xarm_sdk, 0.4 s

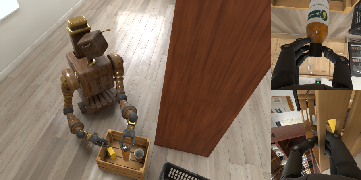R 584 -161 206, 64 69 -33, -23 -24 -94, 0, tips 0 -1 141, 23 2 144, 0 11 147, -23 3 144. L 800 -75 407, 53 -57 -62, 73 68 0, 31, tips 0 24 145, 23 -23 146, 0 -25 146, -23 -19 146. Camera 1369 -329 1715, -58 35 -74, 51 86 0
right.set_servo_cartesian([584.1, -160.9, 206.0, -109.3, 0.4, -42.9])
right.set_gripper_position(0)
right.move_thumb(0.0, -1.0, 140.5)
right.move_index(23.0, 1.6, 143.7)
right.move_middle(0.0, 10.9, 146.8)
right.move_ring(-23.0, 3.0, 143.5)
left.set_servo_cartesian([799.9, -75.4, 406.5, -179.7, 51.6, 133.4])
left.set_gripper_position(210)
left.move_thumb(0.0, 23.8, 144.5)
left.move_index(23.0, -23.0, 146.1)
left.move_middle(0.0, -25.1, 146.1)
left.move_ring(-23.0, -19.3, 146.4)

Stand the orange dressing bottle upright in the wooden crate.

right.set_servo_cartesian([584.3, -160.6, 204.9, -109.3, 0.3, -43.0])
right.move_thumb(0.0, -5.3, 141.5)
right.move_index(23.0, 4.5, 145.1)
right.move_middle(0.0, 6.9, 145.5)
right.move_ring(-23.0, 7.3, 145.2)
left.set_servo_cartesian([800.6, -80.8, 383.9, -179.6, 51.6, 130.5])
left.set_gripper_position(110)
left.move_thumb(0.0, 3.3, 137.3)
left.move_index(23.0, -14.0, 143.8)
left.move_middle(0.0, -8.4, 140.3)
left.move_ring(-23.0, -10.6, 143.5)
